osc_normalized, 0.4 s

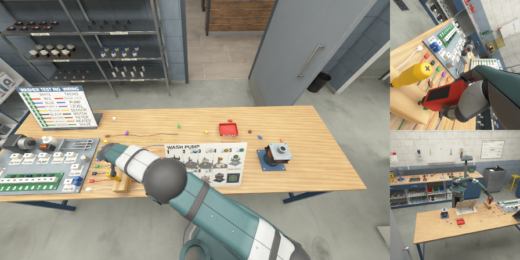R 7 744 188, 28 13 -95, -45 90 -1, 40, tips 17 24 124, 23 77 125, 6 80 125. Base. Head 35 56. Camera -2 214 915, 46 32 -83, 57 -82 0

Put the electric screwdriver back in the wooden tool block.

[0.000, 0.000, 0.000, 0.000, 0.000, 0.000, -0.17, -0.005, -0.130, 0.009, 0.003, 0.086, 0.001, 0.000, 0.094, 0.005, 0.000, 0.000, 0.000, 0.000, 0.000]
